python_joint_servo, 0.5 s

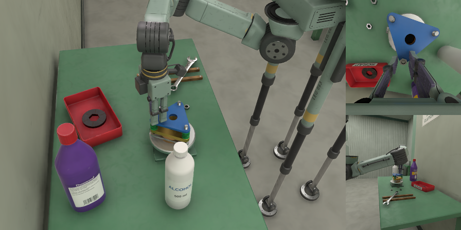R joints 34 107 -74 99 -71 102 -119, 683 151 142, 0 0 -100, -15 99 0, 27. Torso joints 511. Base. Camera 847 765 816, -22 -64 -73, -95 31 2
arm.servo_j([0.595, 1.862, -1.298, 1.728, -1.233, 1.783, -2.083])
arm.gripper.move(0.027)
torso.move(0.511)
base.move(0.000, 0.000, 0.000)

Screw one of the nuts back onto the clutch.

arm.servo_j([0.595, 1.849, -1.287, 1.729, -1.244, 1.797, -2.341])
